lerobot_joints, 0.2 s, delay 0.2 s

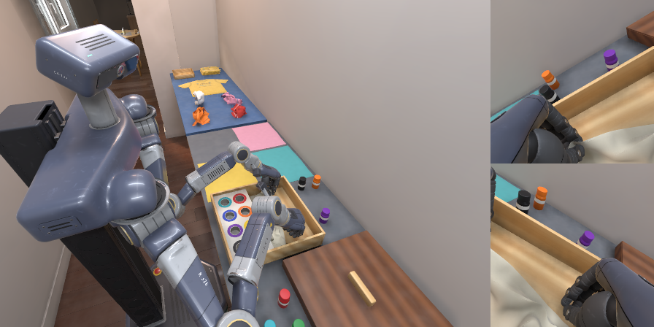R joints 62 67 -93 111 44 -67 58, 488 -180 58, -1 17 -98, 100 -3 -2, 0, tips 14 43 123, 22 52 126, 4 51 125, -13 52 121, -28 54 109. L joints -77 55 73 99 -40 -73 -8, 507 -20 75, 3 -17 -98, -100 3 -3, 0, tips 16 -36 123, 19 -50 125, 5 -44 124, -12 -44 121, -27 -49 109. Torso joints 521. Base. Camera 176 -592 750, 28 73 -63, 93 -36 -1
{"right_j1.pos": 61.7, "right_j2.pos": 66.7, "right_j3.pos": -92.7, "right_j4.pos": 111.4, "right_j5.pos": 43.6, "right_j6.pos": -67.0, "right_j7.pos": 58.0, "right_grip.pos": 0, "right_thumb_x.pos": 13.8, "right_thumb_y.pos": 43.0, "right_thumb_z.pos": 123.3, "right_index_x.pos": 21.8, "right_index_y.pos": 52.4, "right_index_z.pos": 125.6, "right_middle_x.pos": 3.9, "right_middle_y.pos": 51.2, "right_middle_z.pos": 125.1, "right_ring_x.pos": -13.0, "right_ring_y.pos": 52.2, "right_ring_z.pos": 121.4, "right_little_x.pos": -28.1, "right_little_y.pos": 54.4, "right_little_z.pos": 109.5, "left_j1.pos": -77.3, "left_j2.pos": 54.7, "left_j3.pos": 72.6, "left_j4.pos": 99.1, "left_j5.pos": -39.6, "left_j6.pos": -72.5, "left_j7.pos": -8.4, "left_grip.pos": 0, "left_thumb_x.pos": 16.4, "left_thumb_y.pos": -36.4, "left_thumb_z.pos": 123.5, "left_index_x.pos": 19.4, "left_index_y.pos": -49.7, "left_index_z.pos": 125.3, "left_middle_x.pos": 4.6, "left_middle_y.pos": -43.6, "left_middle_z.pos": 124.0, "left_ring_x.pos": -12.4, "left_ring_y.pos": -44.5, "left_ring_z.pos": 120.9, "left_little_x.pos": -27.2, "left_little_y.pos": -49.0, "left_little_z.pos": 108.7, "t1.pos": 521.0, "forward.pos": 0.0, "left.pos": 0.0, "turn_left.pos": 0.0}

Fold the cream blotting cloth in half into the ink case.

{"right_j1.pos": 64.1, "right_j2.pos": 64.9, "right_j3.pos": -96.4, "right_j4.pos": 113.8, "right_j5.pos": 38.9, "right_j6.pos": -65.7, "right_j7.pos": 60.4, "right_grip.pos": 35, "right_thumb_x.pos": 13.8, "right_thumb_y.pos": 22.0, "right_thumb_z.pos": 124.3, "right_index_x.pos": 21.9, "right_index_y.pos": 71.9, "right_index_z.pos": 125.5, "right_middle_x.pos": 3.7, "right_middle_y.pos": 70.6, "right_middle_z.pos": 125.3, "right_ring_x.pos": -12.5, "right_ring_y.pos": 71.2, "right_ring_z.pos": 121.4, "right_little_x.pos": -28.2, "right_little_y.pos": 71.8, "right_little_z.pos": 109.1, "left_j1.pos": -77.3, "left_j2.pos": 54.7, "left_j3.pos": 72.7, "left_j4.pos": 99.0, "left_j5.pos": -39.6, "left_j6.pos": -72.5, "left_j7.pos": -8.4, "left_grip.pos": 0, "left_thumb_x.pos": 16.3, "left_thumb_y.pos": -50.1, "left_thumb_z.pos": 118.3, "left_index_x.pos": 19.4, "left_index_y.pos": -37.4, "left_index_z.pos": 120.4, "left_middle_x.pos": 4.5, "left_middle_y.pos": -40.7, "left_middle_z.pos": 122.4, "left_ring_x.pos": -12.4, "left_ring_y.pos": -44.9, "left_ring_z.pos": 120.9, "left_little_x.pos": -27.2, "left_little_y.pos": -49.0, "left_little_z.pos": 108.7, "t1.pos": 521.4, "forward.pos": 0.0, "left.pos": 0.0, "turn_left.pos": 0.0}
